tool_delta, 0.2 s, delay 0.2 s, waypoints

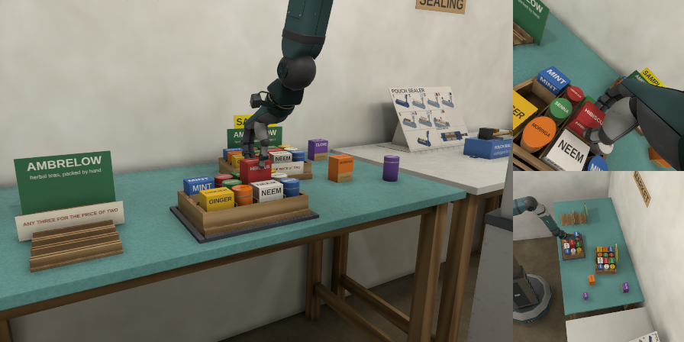R -4 192 855, -7 100 0, -48 -3 87, 42, tips 15 18 124, 21 75 125, 4 75 125. Base. Camera 322, 0 25 97, 100 0 0

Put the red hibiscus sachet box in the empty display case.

R498500530500500500485t501507499i500495499m500497499 B500500500
